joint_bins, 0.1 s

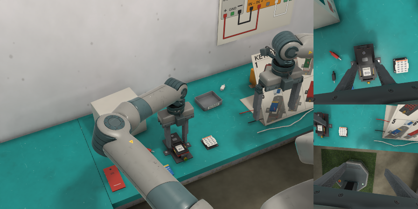R joints 115 39 -88 115 -65 98 -102, 495 -167 236, 0 0 -100, 0 -100 0, 128. L joints 103 26 -109 89 102 -78 64, 661 131 44, 0 0 -100, 8 -100 0, 58. Torso joints 569. Camera -277 481 1097, 73 -22 -65, -33 -94 -6

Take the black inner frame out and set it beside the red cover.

128 128 128 128 128 128 128 255 128 128 128 128 128 128 128 35 128
